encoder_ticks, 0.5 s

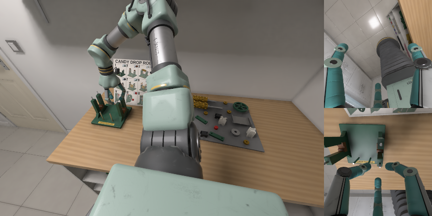R joints -17 126 -16 99 -71 63 10, 375 -553 173, 2 1 -100, -87 49 -2, 40, tips 0 -27 147, 24 14 147, -24 14 147. L joints 129 10 -94 75 -99 129 -68, 453 11 433, 0 0 -100, 0 -100 0, 142, tips 0 82 147, 71 -41 147, -71 -41 147. Torso joints 400. Base. Head -80 42. Camera 40 -85 582, 13 -73 -67, -98 -18 0
1860,3479,1868,3172,1238,2768,2159,40,0,-27,147,24,14,147,-24,14,147,3517,2166,981,2904,917,3511,1271,142,0,82,147,71,-41,147,-71,-41,147,400,0,0,2048,1139,2526

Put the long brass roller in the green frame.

2035,3494,1716,3219,1233,2800,2097,83,0,-53,147,46,27,147,-46,27,147,3518,2166,983,2906,917,3511,1273,142,0,82,147,71,-41,147,-71,-41,147,400,0,0,2048,1140,2527
